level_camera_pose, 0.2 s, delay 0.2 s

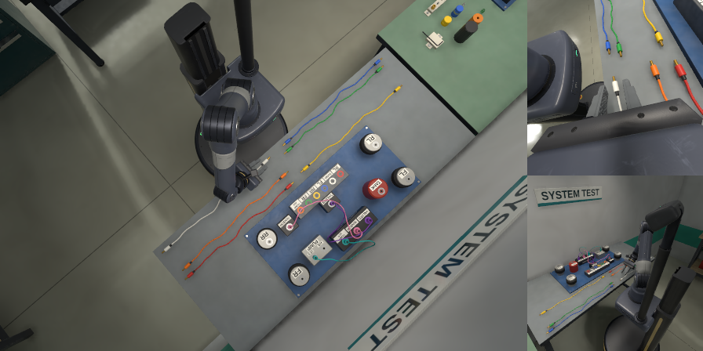R -10 1307 225, 56 64 53, 69 -1 -72, 30. Base. Camera 1370, 0 99 14, 100 0 0
R498827306556564553569499428030 B500500500

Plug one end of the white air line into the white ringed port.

R497831306561558554566499425030
